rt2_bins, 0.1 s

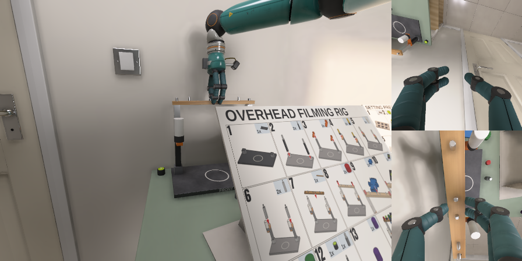R 484 -486 284, 3 -3 -100, -84 55 -4, 26, tips 0 -22 145, 12 21 146, -12 21 146. L 576 -2 532, 38 -18 -91, 42 91 0, 28, tips 0 23 145, 12 -22 147, -12 -22 147. Base. Head -46 11. Camera 170 -67 269, 69 -70 -18, -72 -70 0

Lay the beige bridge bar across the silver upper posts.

0 128 128 127 128 128 128 232 128 128 128 128 128 128 128 128 128 128 128 128 128 128 128 199 128 128 128 128 128 128 128 128 128 128 128 128 128 128
